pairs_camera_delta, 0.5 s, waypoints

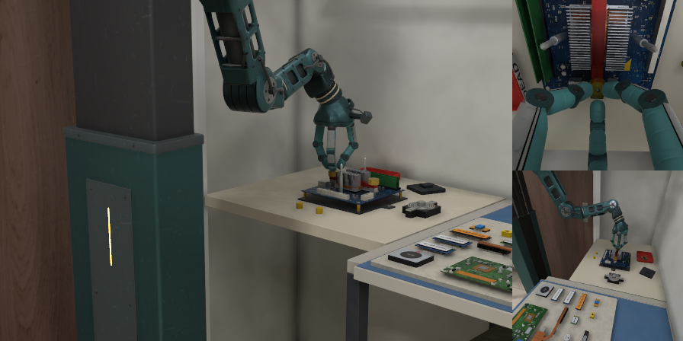R 182 -16 1908, 1 97 23, -96 7 -27, 14, tips 0 -15 152, 13 7 153, -13 8 152. Base. Camera 496, -1 -97 -23

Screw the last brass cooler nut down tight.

position x=-1 y=+11 z=+2 rotation rx=-0.2 ry=-3.8 rz=-0.8 grip=-1 thumb thumb_x=+0 thumb_y=+0 thumb_z=+1 index index_x=+0 index_y=+0 index_z=+0 middle middle_x=+1 middle_y=+0 middle_z=+0 | base forward=+0 left=+0 turn_left=+0.0
